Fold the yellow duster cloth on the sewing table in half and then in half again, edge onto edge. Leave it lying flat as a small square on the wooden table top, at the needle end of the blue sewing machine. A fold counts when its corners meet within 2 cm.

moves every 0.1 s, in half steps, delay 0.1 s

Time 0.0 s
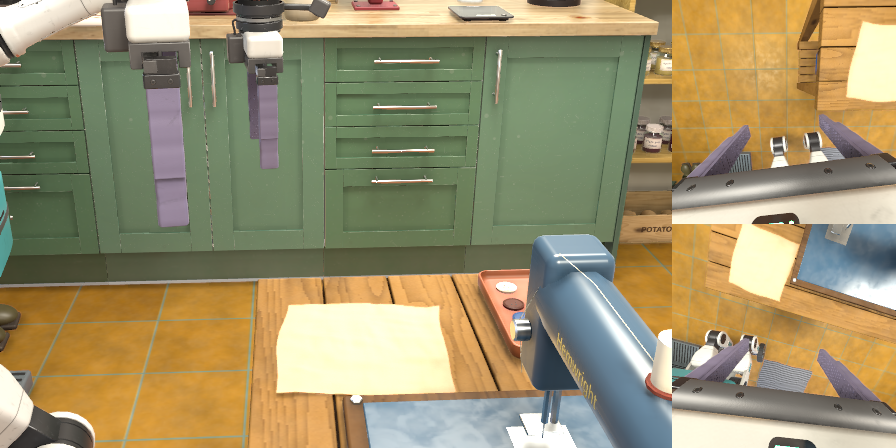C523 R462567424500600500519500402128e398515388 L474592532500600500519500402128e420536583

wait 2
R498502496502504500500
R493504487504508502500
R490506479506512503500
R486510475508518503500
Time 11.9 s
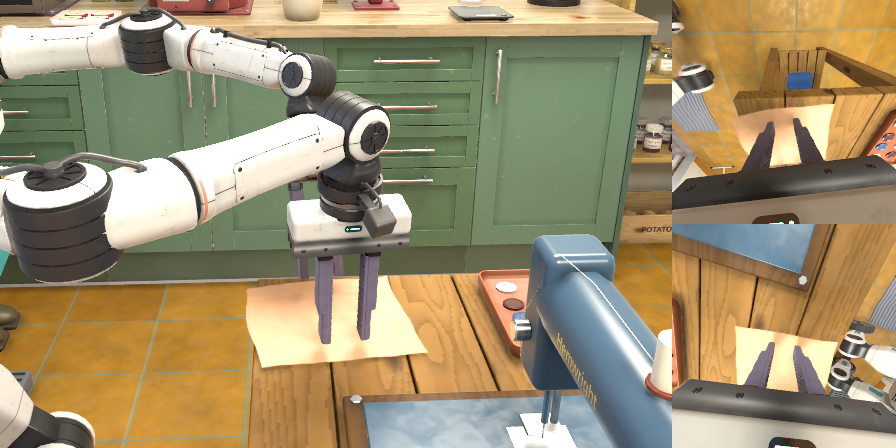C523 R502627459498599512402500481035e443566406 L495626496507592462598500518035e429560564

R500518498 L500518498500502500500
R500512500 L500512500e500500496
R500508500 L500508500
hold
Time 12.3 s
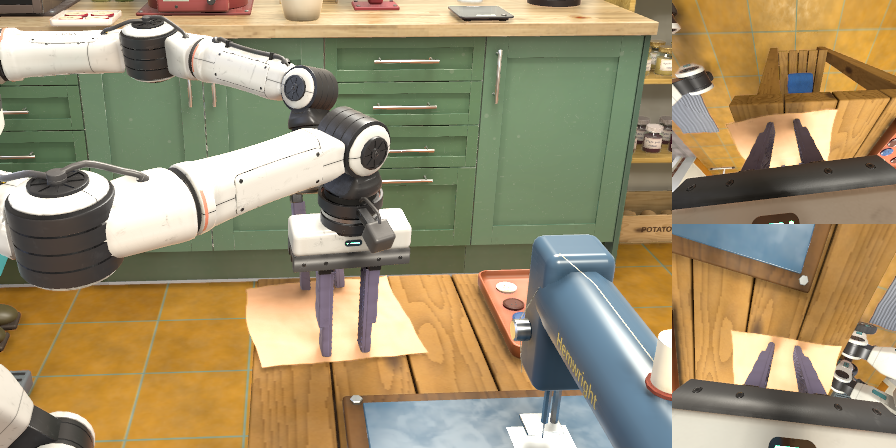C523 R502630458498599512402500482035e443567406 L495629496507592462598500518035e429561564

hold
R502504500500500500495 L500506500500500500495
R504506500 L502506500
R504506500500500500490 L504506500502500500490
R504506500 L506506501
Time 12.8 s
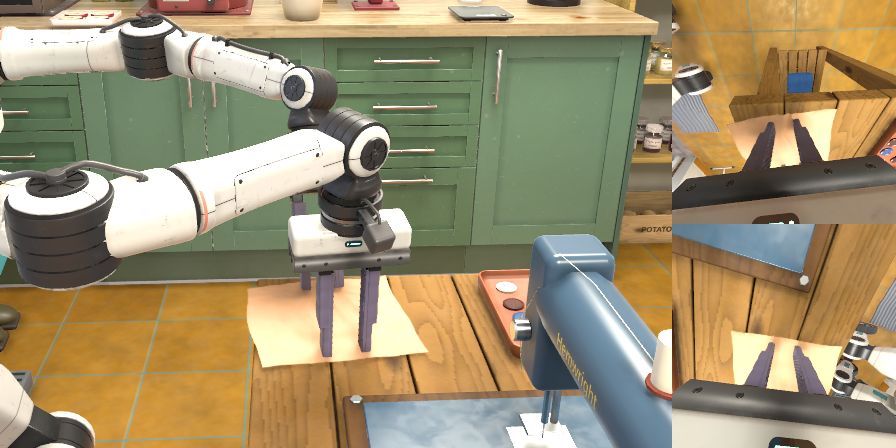C523 R503630458498599512402500482030e444567406 L496629496507592461598500518030e429561564

R506508501500500500495 L508506503500500500495
R506508501 L506506503
R506508501500500500494 L506508503500500500494
R506508501 L506508503
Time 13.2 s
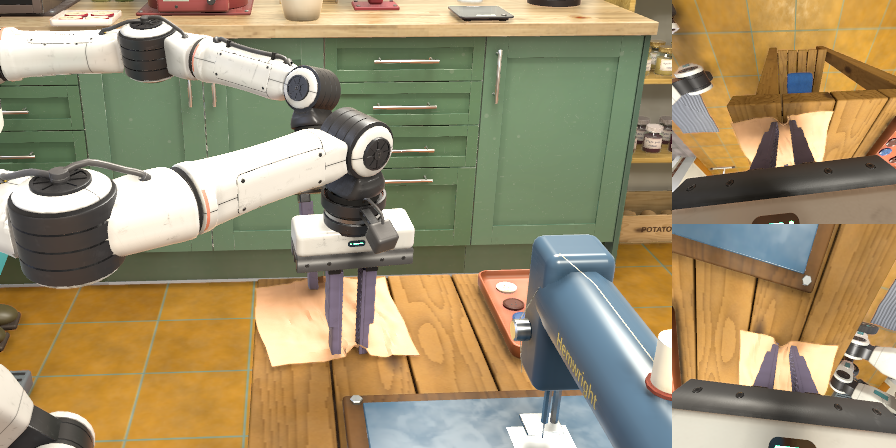C523 R504630459498599512402500482021e444567407 L496629496507592461598500517021e429562563

R506508501500500500493 L506508503502498500493
R506508501500500500493 L508508503502498500493
R506508499500500500495 L508508503502500500495
R506508499 L506508503500500500495
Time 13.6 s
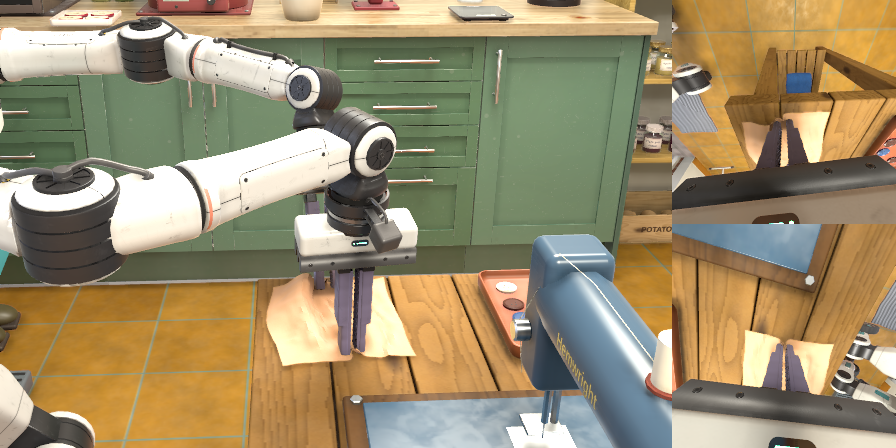C523 R504630459498599512402500482006e444567408 L497629496507592462598500518010e429562561

R506510499 L506510503
R506508501 L506510503502500500500
R506508499 L506510503
hold
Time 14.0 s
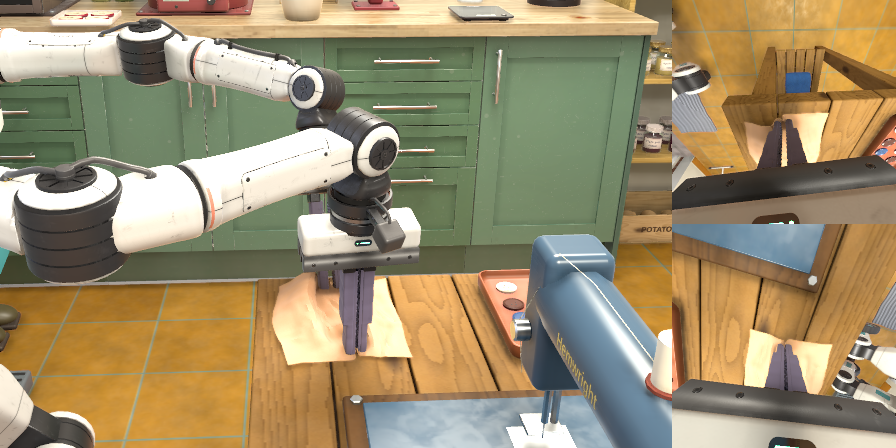C523 R505630459498599512402501482002e445567409 L498629496507592461598500518008e429562560

hold
hold
L502510504
hold
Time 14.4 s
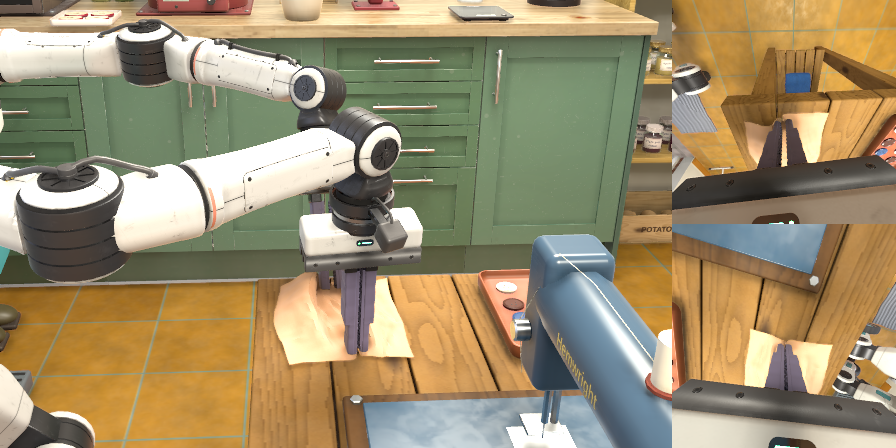C523 R506630459498599512402501482002e445567409 L499629496507592462598500518008e429562559

hold
R500498498 L504500504
R502486496500500502500 L506488504500502500500
R504464496500502502500 L506470503500504498500
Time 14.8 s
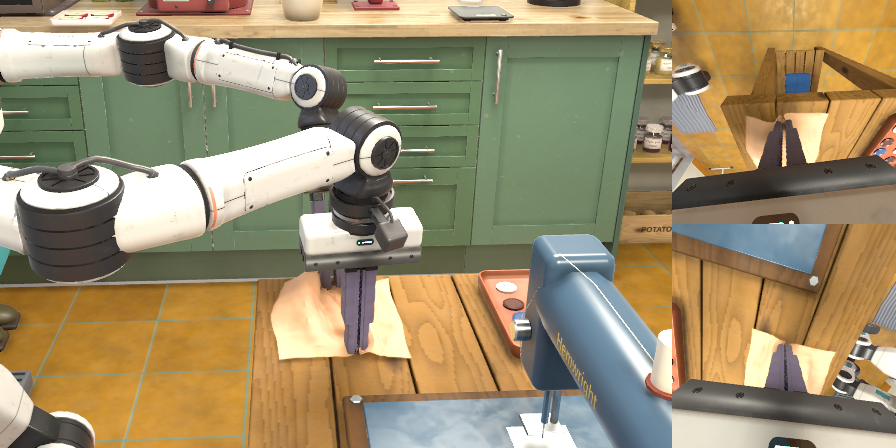C523 R506629459498599512402500482002e445567409 L499628496507592462598500518002e429562559

R504444496500504500500 L508450501499504494500
R504436494499506494500 L516440501499506490500
R506438495499510490500 L522442502501508486500
R511442493501514484500 L528444498502512478500
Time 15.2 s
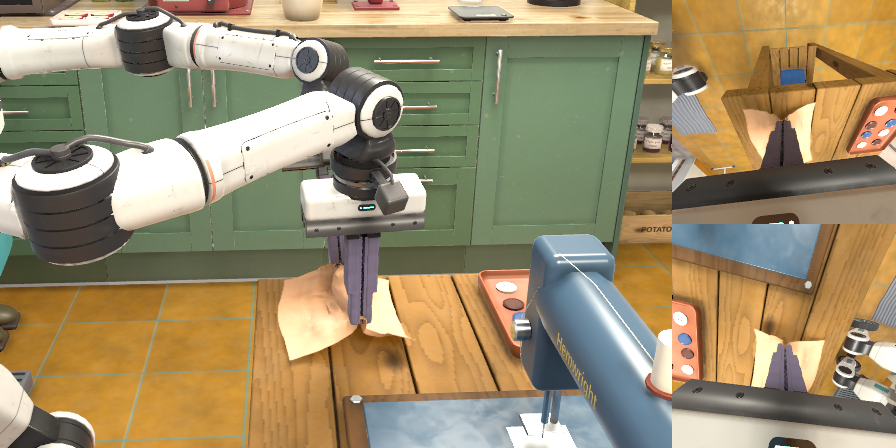C523 R507618458501599512401503486002e445563409 L502618496511591460599494514002e429558559

R513446493502516478500 L534446497500516474500
R515458493502518476500 L538458497500518472500
R517472493500518474500 L541472495502518472500
R517486493498518474500 L543486496502518472500
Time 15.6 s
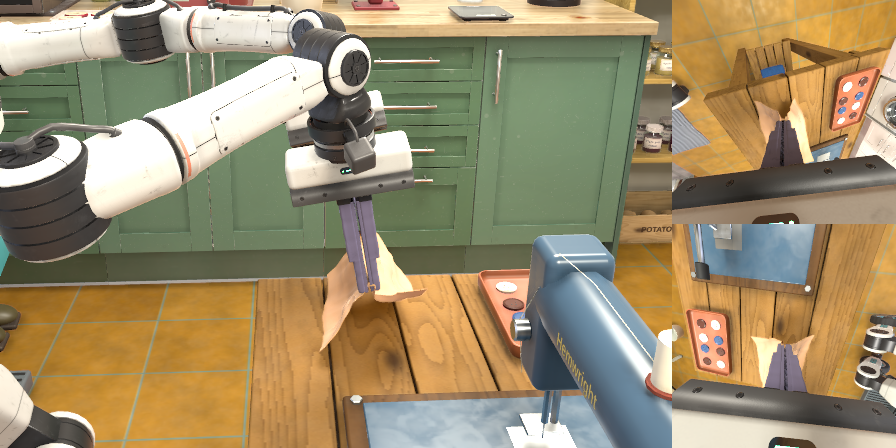C523 R510607457518598512402519498002e442559403 L509608495523588459597475502002e428554560

R515496493498518476500 L541494495500518474500
R510500495500514482500 L530500497500512482500
R506500499501510490500 L520502498499508488500
L510502499
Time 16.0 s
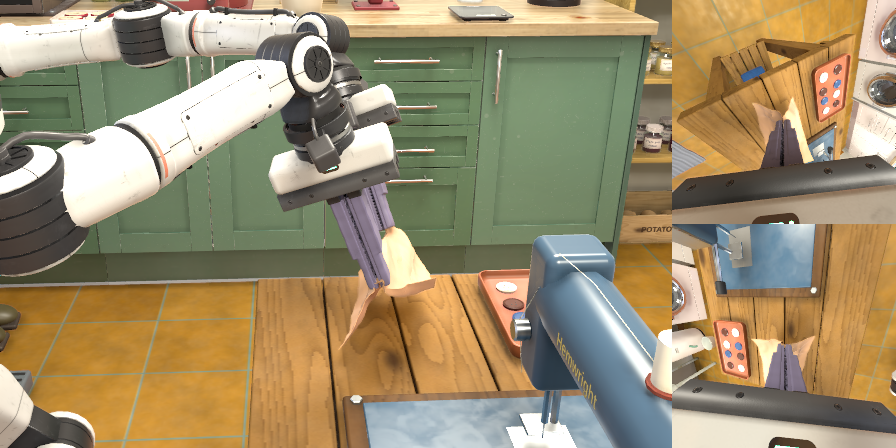C523 R512606456535593509406534509002e438560398 L516606494532584456591460491002e429555559

hold
hold
hold
hold
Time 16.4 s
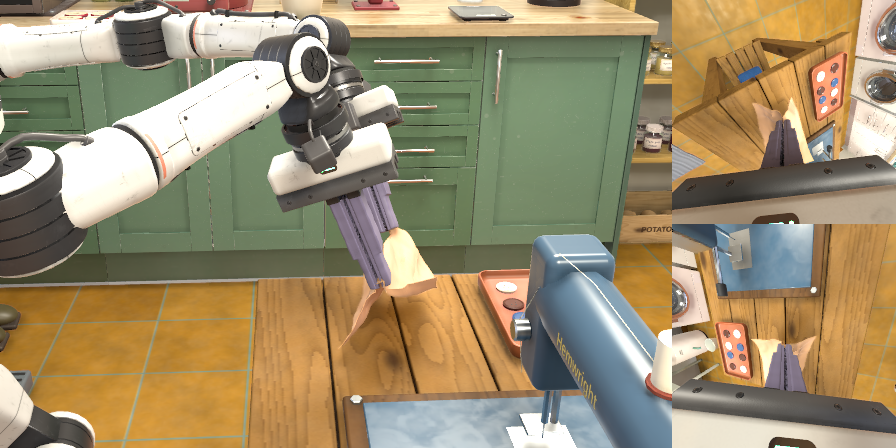C523 R513606456536593508407535511002e438560397 L517606494533583455591459490002e429556559

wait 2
R506496499499500494500 L504494500500500496500
R510490497497500488500 L510488501501500494500e498488502
R516484497497502484500 L516482499503500490500
R520480496498502482500 L522478498503500488500
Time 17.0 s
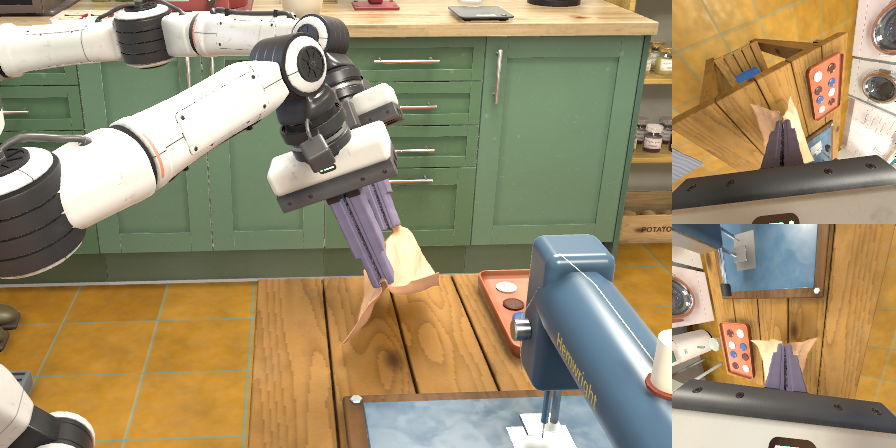C523 R514605456540592508408539510002e438560397 L518605494535582455590457490002e428555559

R518482496498500482500 L518482498501500490500
R512488497499500486500 L512486499501500492500
R506494499 L506492501
hold
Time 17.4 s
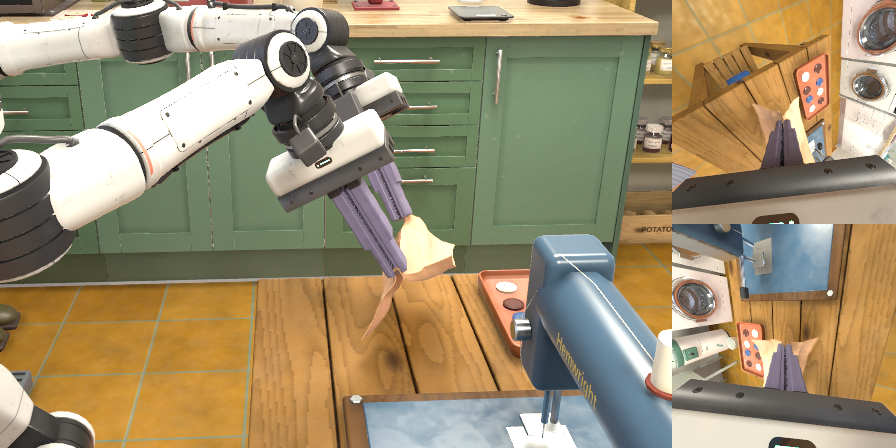C523 R518601455551586506414550510002e436560395 L522601493541580456586450489002e428553558

L502500500
hold
hold
hold
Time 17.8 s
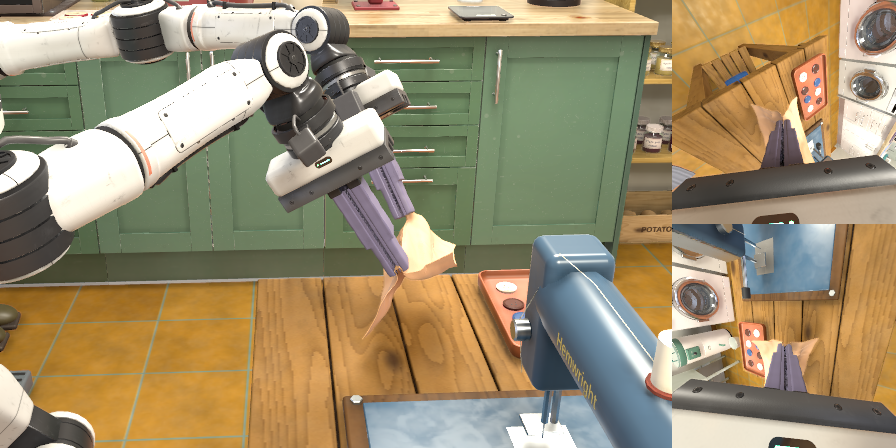C523 R518601455551586507414550510002e436560395 L522601493541580456586450489002e428553558

hold
hold
hold
L498502502
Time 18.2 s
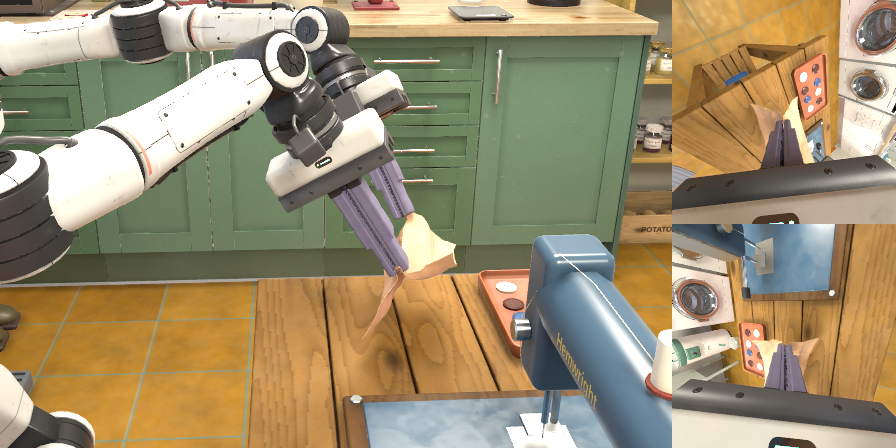C523 R518601455551586506414550510002e436560395 L522601493541580456586450489002e428553558

R496508500 L496508502500498500500
R490516501498502500500 L490514503
R480522500 L480522502
R468522501 L469524505498500500500
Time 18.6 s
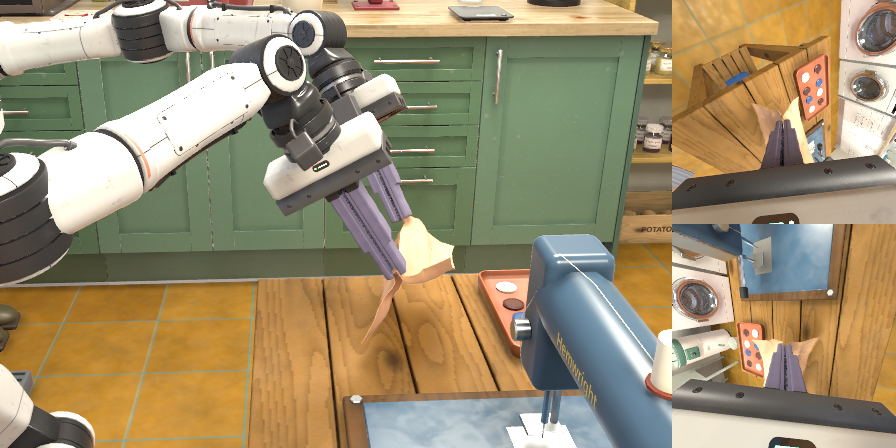C523 R517603456551586506414550510002e436560394 L521603494541580456586450490002e428554561

R458520502500500502500 L459520505
R449516506 L449514506500500502500
R445516505500500504500 L443516507502500504500e488480549
R443520505501500506500 L443520507501500506500e489480539
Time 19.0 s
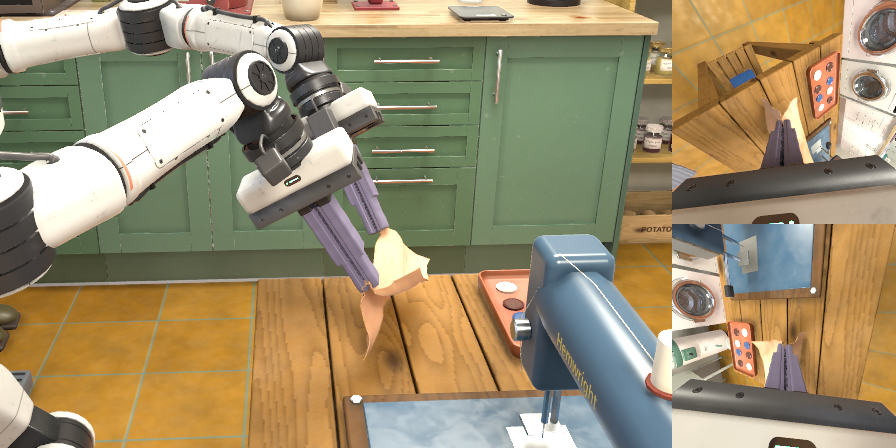C523 R508607456551586506414550510002e433562391 L513607494541579456586450490002e427553573

R447528506501500510500 L445528507501500510500
R449534506501500512500 L449536508501500512500
R453540504501500514500e494502496 L453540506501500514500
R460542503501500516500 L457542504503500516500
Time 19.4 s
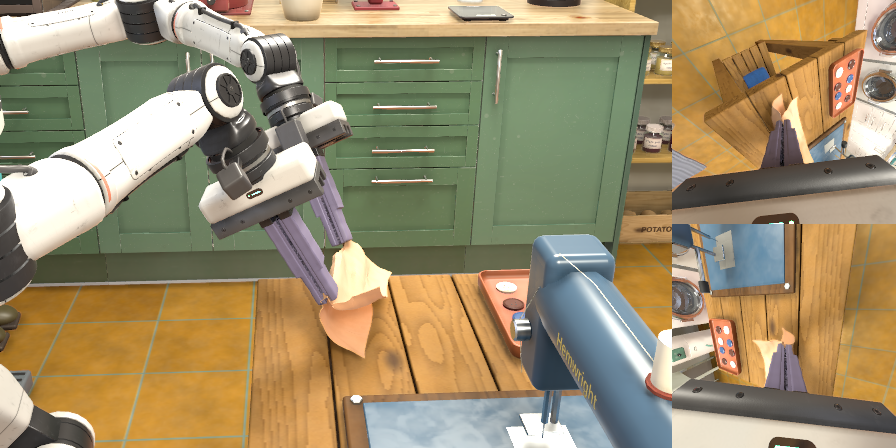C523 R496613458545589507411545511002e430563388 L501613496537582456589455490002e425550580

R466542503501500516500 L465544505503500516500
R472544504501502516500 L471542506503500516500
R478540502501502514500 L478536504503500514500
R484534501501500512500 L482532502503500512500
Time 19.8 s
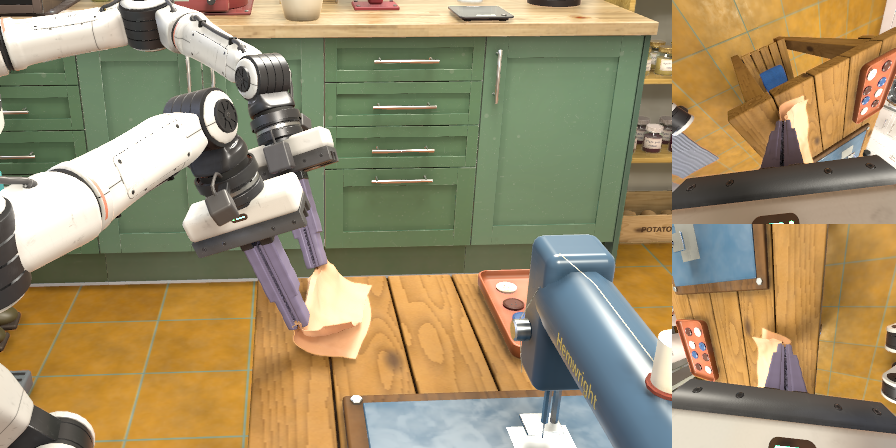C523 R489622459535593507407534511002e430565388 L493622497527586457593466490002e425554581

R488528501501500510500 L488524501501500510500
R492520501501500508500 L492516501501500508500
R496510500 L496508502
hold
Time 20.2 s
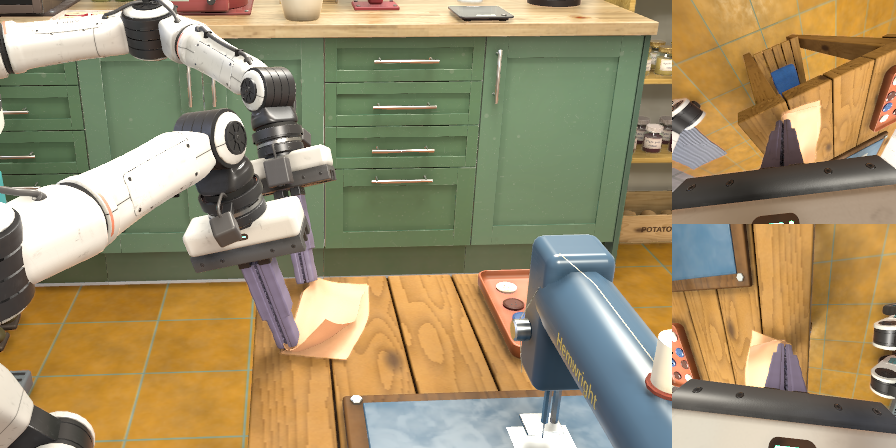C523 R486628459528596508404527512002e430567388 L490627497520589458596473490002e426557580

hold
hold
hold
R498500498500500502512 L502498502502500502512
R498500500500500504522 L502498502502502504522
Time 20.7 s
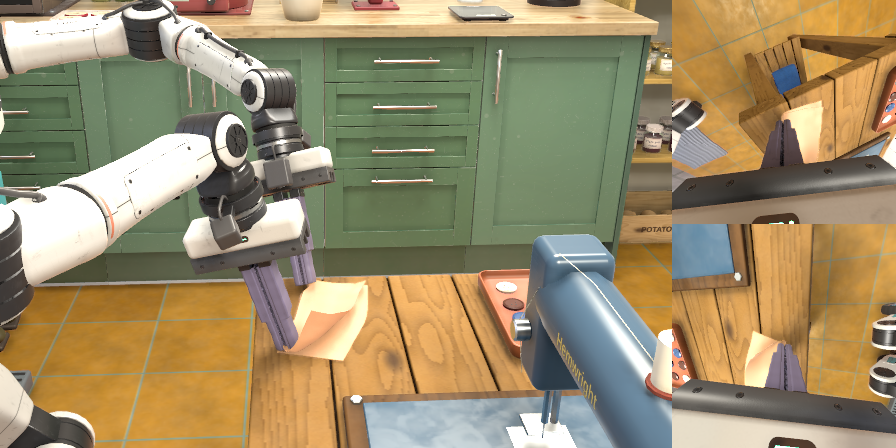C523 R486628459527596509404526512002e430567388 L490628497520589458596474489002e426557580

R498498500499500506500 L500498502501502506500
R498498502501498508500 L500498500501500508500
R500498502501500510500 L498498500501500510500
R500500500501500512500 L498500498501500512500
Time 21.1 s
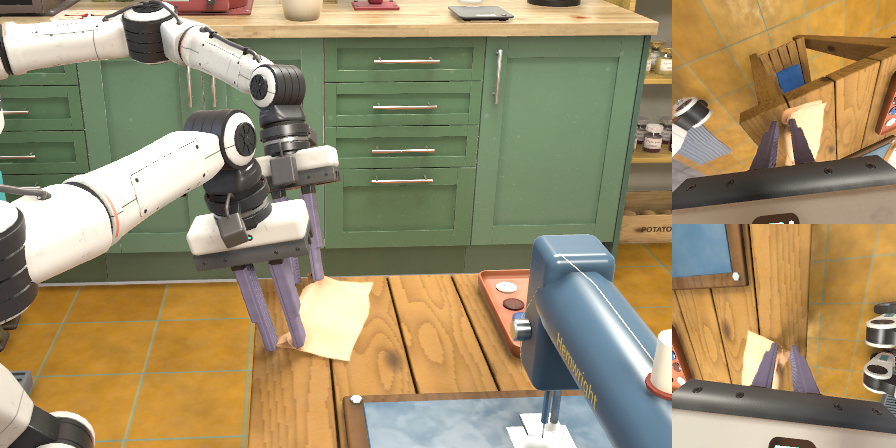C523 R485628459521597509403520512024e431567389 L490627498513590459597480488024e427558577

R498500500501500514500 L498502500503500514500
R498502502503500514500 L498502500503500514500
R498502502503500510500 L498500500501500510500
R498502500501500506500 L498500500499500506500
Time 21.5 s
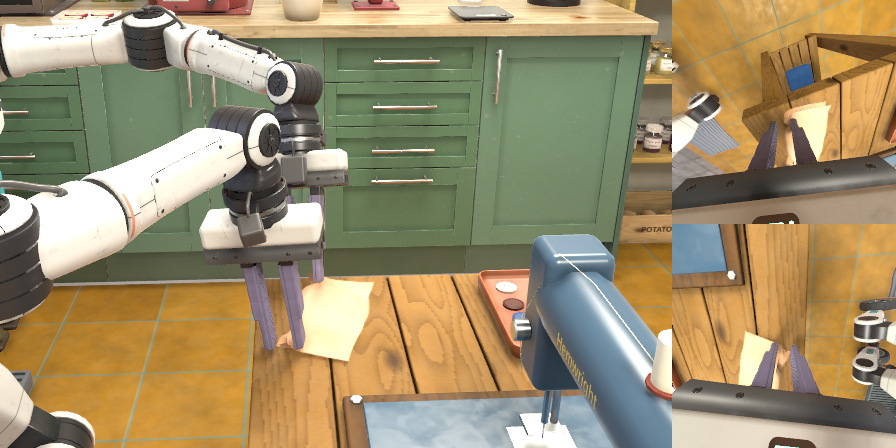C523 R485629459512599511401511512024e433567391 L490628498505592460599489488024e428559572

R498500500500500504500 L498500500500500504500
hold
hold
hold
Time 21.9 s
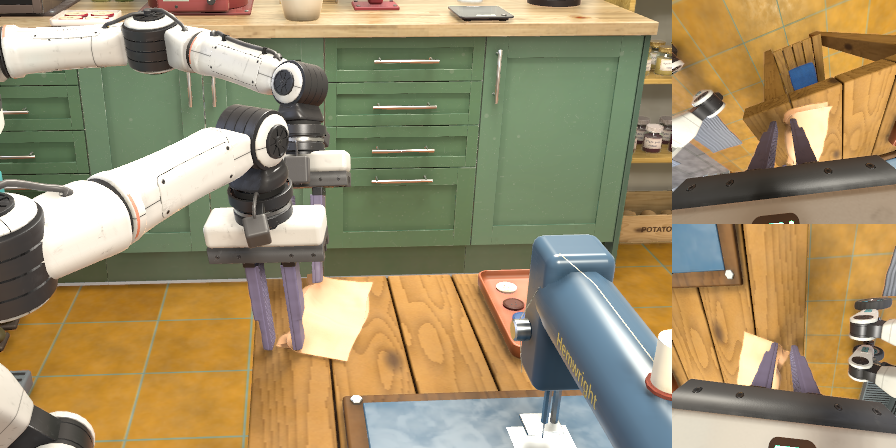C523 R484629459510599511401508512024e434567392 L489628498503592460599492488024e428560571

R496500500 L496502500
R490502501 L490504501
R482502502 L482502502e496486518
R476502504 L474502504e494482526
R470502503 L470502503e494486528
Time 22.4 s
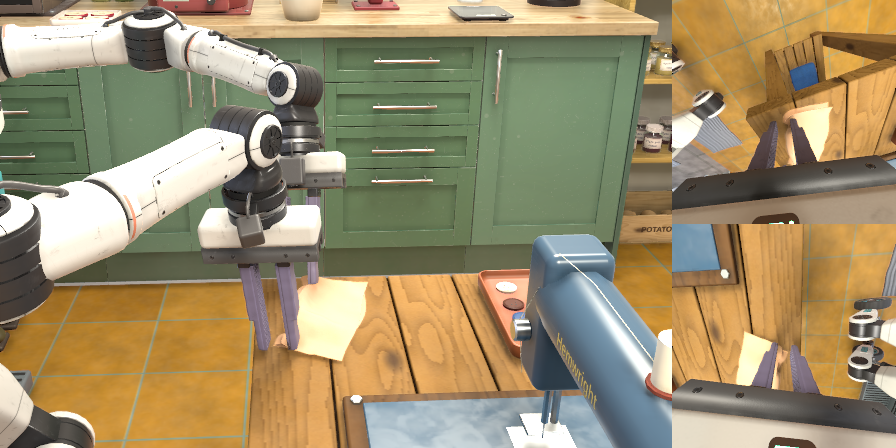C523 R482629460510599511401509512024e432567390 L486628498503592460599491488024e428558574

R468500503 L466500503e494490528
R470492503 L468490503e494490526
R474480504502500500503 L474480504500500500503
R482464502502496500500 L480464500502504498500
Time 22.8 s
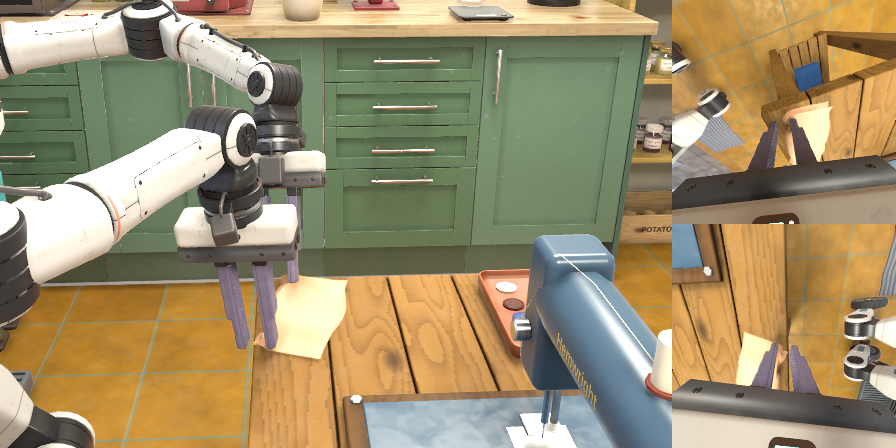C523 R476628460510599511401509512024e431567389 L480628498503592460599491488024e426556579

R494454503500490500506 L486454499504508496505
R511462507500478502500 L495464494511520489500
R525478510500466504504e518488522 L499480490515530483504
R533488511500460504500e522488526 L501490486518536481500
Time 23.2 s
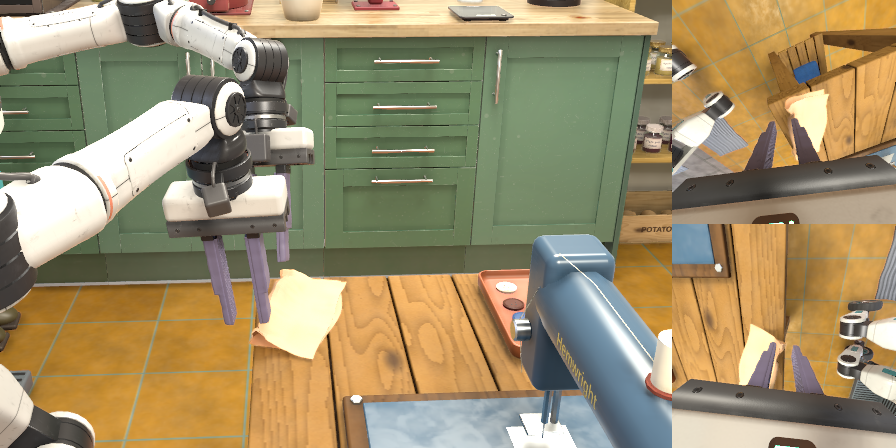C523 R474620461509599512400509503030e431564389 L477620498505593464597487481029e425551580

R535490513498458502503 L501492488520538480503
R535492513498458502500 L501494488522538480500
R537490513500456502503 L501492486520538480503
R537492511500456502500 L501492486520538480500
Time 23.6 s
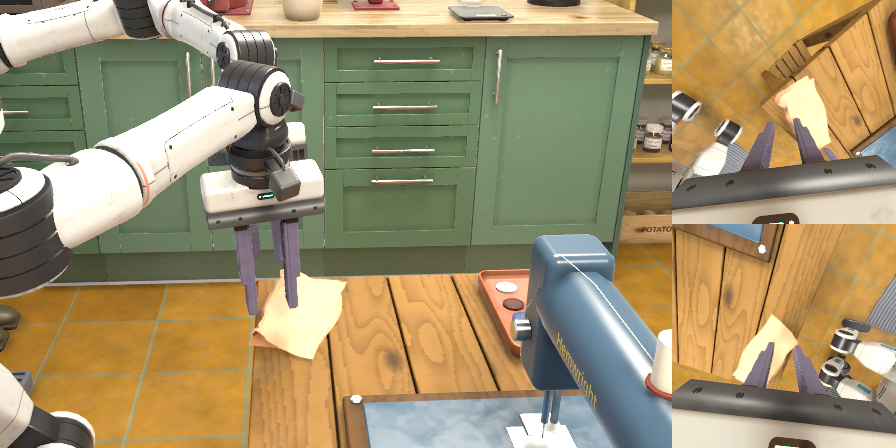C523 R482618464502599513404506473036e437563395 L477618495511596476585479452036e426547572

R537492513500458502500 L501494486520538480500e497476470
R535494513500458502500 L503496484520538480500
R533498515500456502500 L507498485520538478500
R529504519498456502500 L511502483520538480500
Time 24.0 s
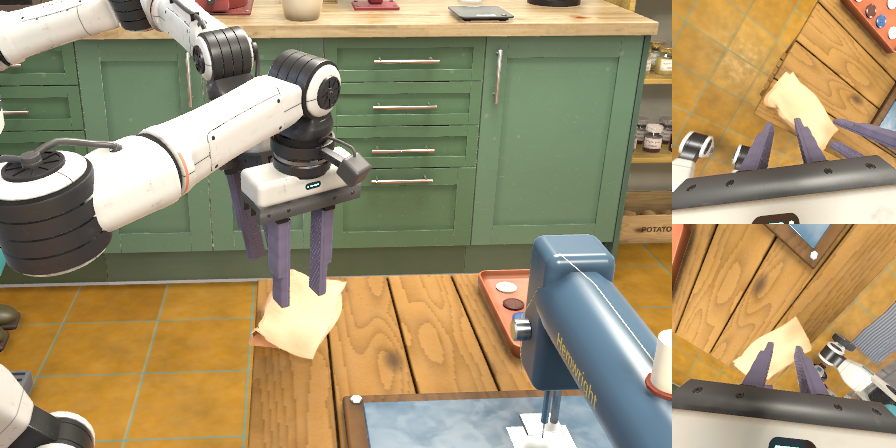C523 R491616467495599513420503440039e444562406 L478616492522597487561476424039e425542564

R524508520498456502500 L516506479520538480500
R524510520500456502500 L520508478520538480500
R524512520500458502500 L520508478520538478500
R524512522500458502500 L520508478518538477500e496492474
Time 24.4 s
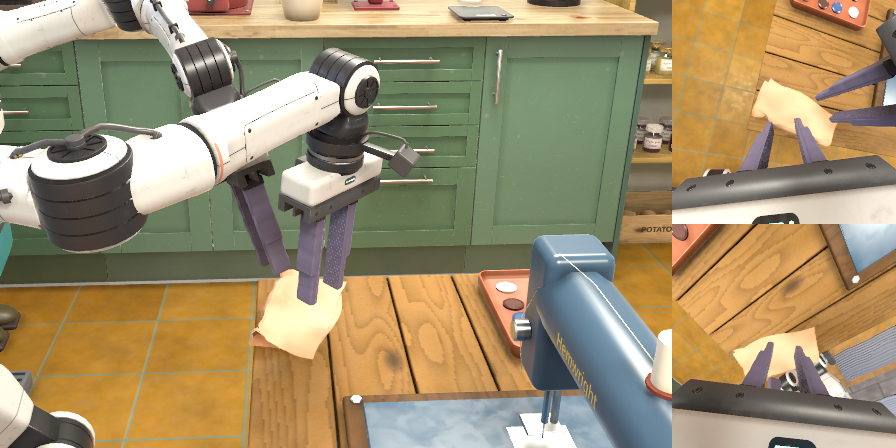C523 R496617471489599510441502419039e447562415 L481617488532594493536481409039e425541559

R526510522500456500500 L518510477518538479500
R526510522500456500500 L520508478520538480500
R524510520498458502500 L518508477520536480500
R519510518498466502500 L515506483515528483500
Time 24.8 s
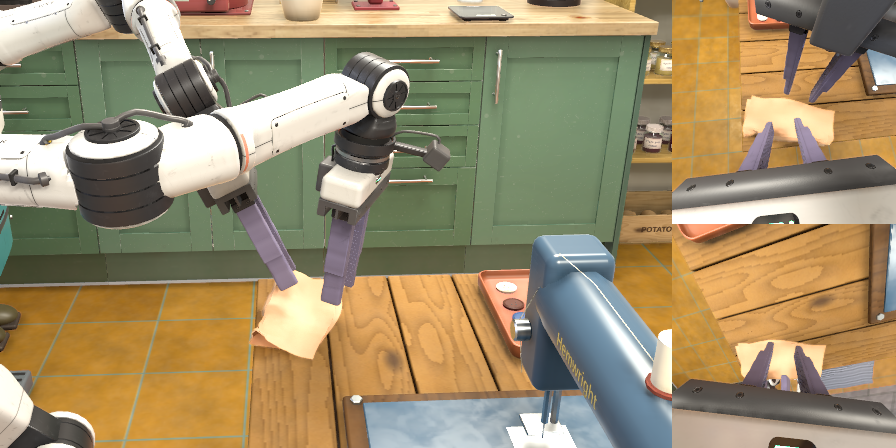C523 R501620476485599506470501405039e451562428 L485619483545589495505491401039e425541553

R513506511500476500500 L511506489511522487500
R508502505500488500500 L506504495
R504500502500496500500
hold
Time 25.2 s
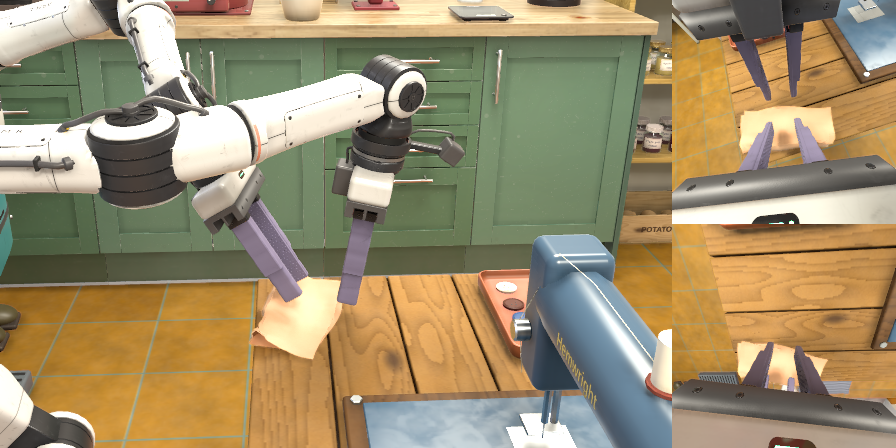C523 R504621478483598502488500401039e452562437 L488620480553585494488501401039e425541550

hold
R498504504500500500493 L502502502500500500515
R494508505500498502485 L506504504500502500529
R489512509500496504500 L509506507
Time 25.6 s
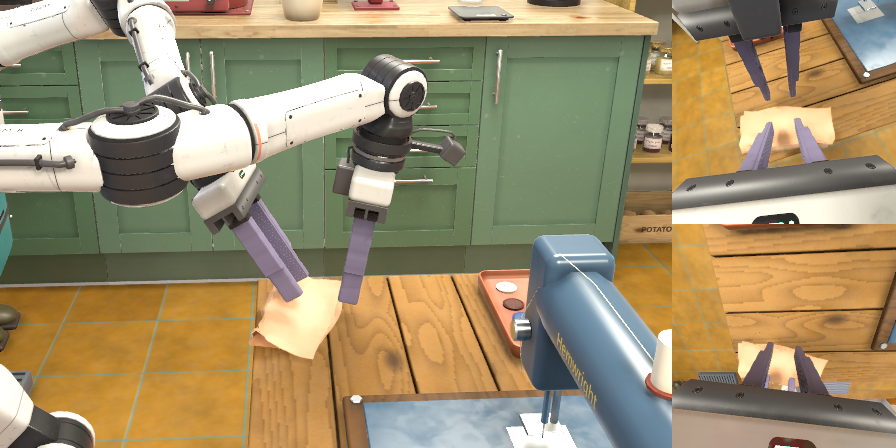C523 R504621478483598502488500401039e452562437 L488621480553585494489500401039e425541551

R487514513501496506482 L513508511500502500540
R485516515501496508500 L515508511500502500522
R487516513499496508500 L515508511500502500506
R489516511499498506500 L511512509
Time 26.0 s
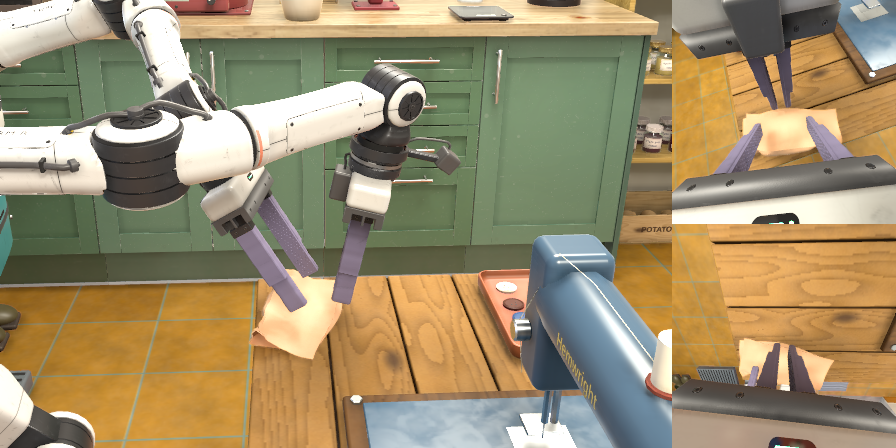C523 R501625481477597502492500400015e452564441 L491622483553585493487500401086e426543553

R489516509502498504500 L509514509e502504502
R494516505 L506518504e500504502
R498514502 L502520500e500506498
R500512500 L500520500
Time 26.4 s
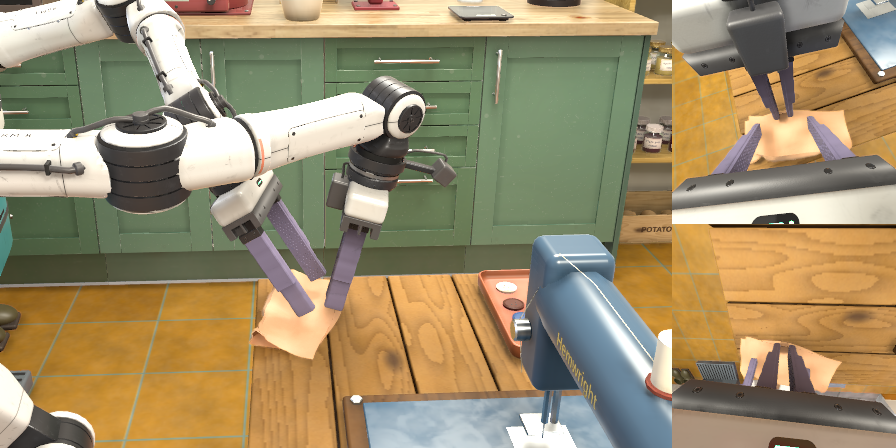C523 R499628483475597502493500400015e452565442 L493625484553585493486500401085e426544553

R502510498 L500514500
L500508500
R500502500500500500497
R500502500498500500496 L500502500
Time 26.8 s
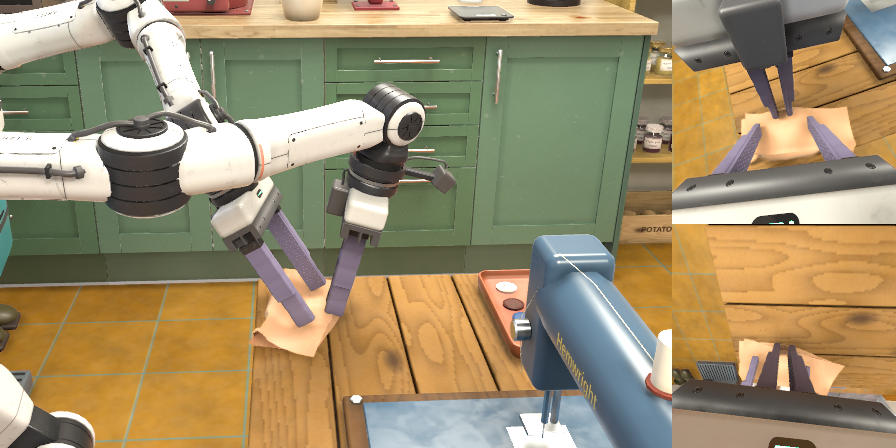C523 R499630483475597502493500400015e452566442 L493628484553585493486500401085e426546552

R500502500498500500509
hold
hold
hold
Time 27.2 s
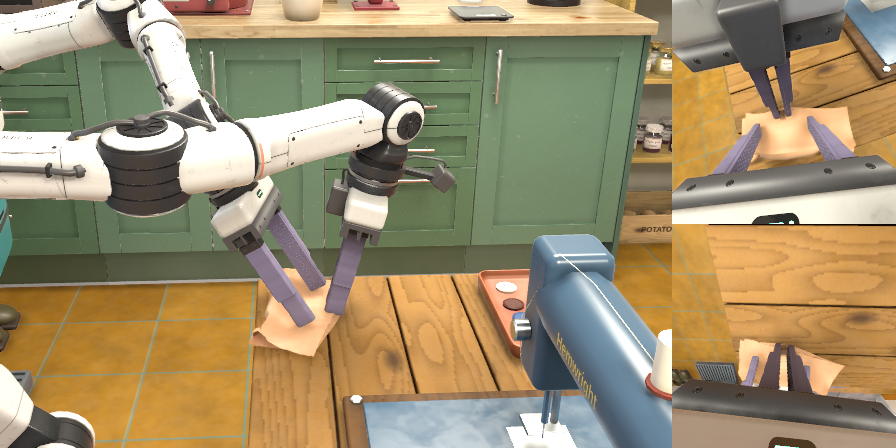C523 R499630483475597501493500400014e452566442 L493628484553585493486500401085e426546552

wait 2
R500504500
hold
R500506500 L500504500
hold
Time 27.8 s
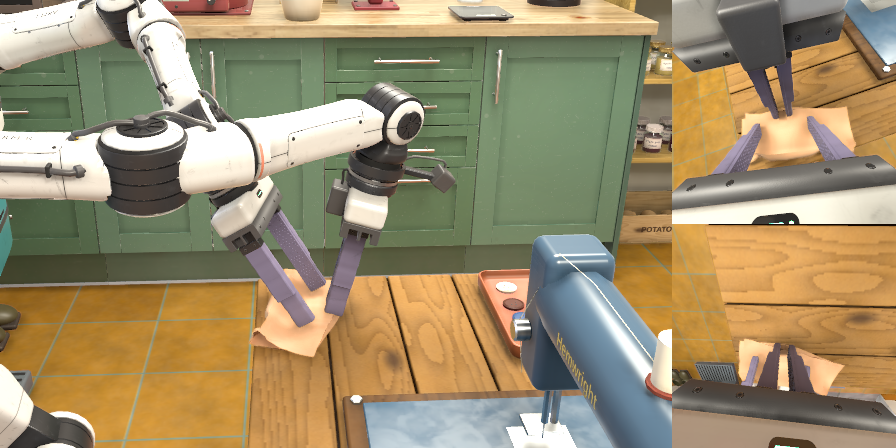C523 R499630483475597501493500400014e452566442 L493628484553585493486500401085e426546552

L498504502
L496504504
R498508500 L496506504500498502500
L496506504
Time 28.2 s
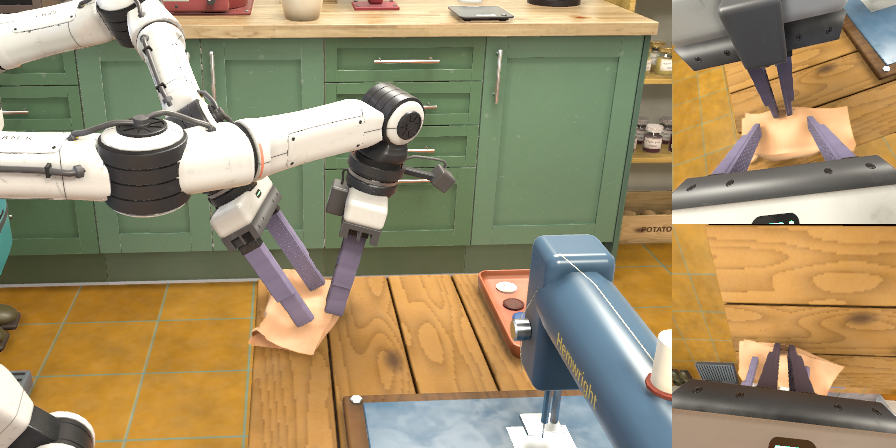C523 R499630483475597501493500400014e452566442 L492628484553585493486500401086e426545553

R500506500 L494506505
R500506500500500502500 L494508505500498500500
L496508506
L496510504
